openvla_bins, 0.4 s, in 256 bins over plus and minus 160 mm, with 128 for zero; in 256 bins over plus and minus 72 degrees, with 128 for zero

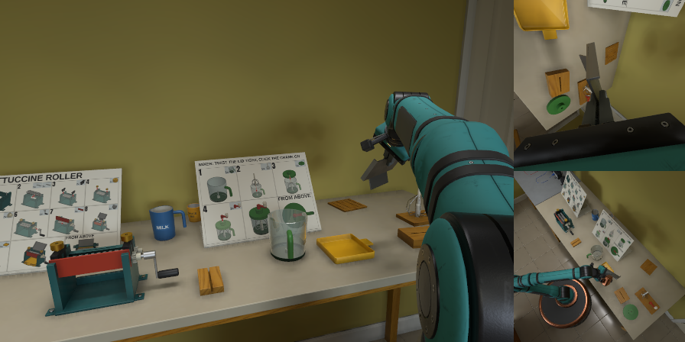R 379 -31 890, 18 47 87, -50 -72 49, 2. Base. Camera 472, -3 -97 -23

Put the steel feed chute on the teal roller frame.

71 76 112 126 111 115 0 128 128 128
